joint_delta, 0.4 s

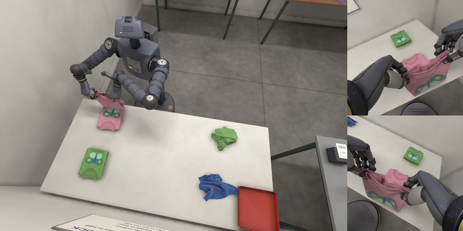R joints 46 41 -23 122 74 -99 38, 447 -146 243, -26 26 -93, 89 43 -13, 6, tips 16 38 124, 21 58 125, 4 59 125, -13 54 122, -27 56 109. L joints 100 22 -88 131 66 -93 134, 399 -21 242, -1 -36 -93, -95 -30 12, 5, tips 14 -37 125, 21 -57 126, 4 -58 126, -13 -50 122, -28 -52 109. Torso joints 665. Base. Camera 731 691 1298, -37 -20 -91, -49 87 1

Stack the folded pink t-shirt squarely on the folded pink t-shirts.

R597461395366514485493494t500504499i500497499m500499500r500500500l500500500 L451565532423547565380495t501497499i500502499m500501500r500500500l500500500 T499
